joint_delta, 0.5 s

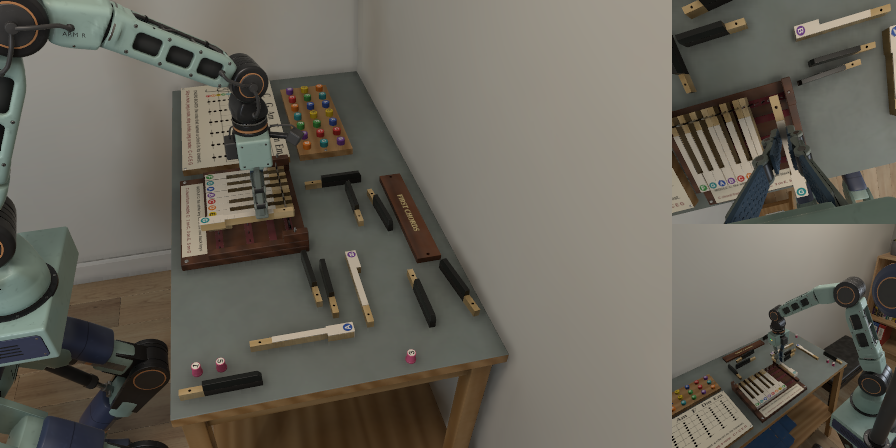R joints -11 21 4 103 -2 56 16, 487 111 114, 0 -1 -100, 0 -100 1, 12. Torso joints 222. Base. Camera 458 -790 839, 15 74 -66, 98 -21 -1

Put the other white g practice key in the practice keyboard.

R462544509470495482548488 B500500500
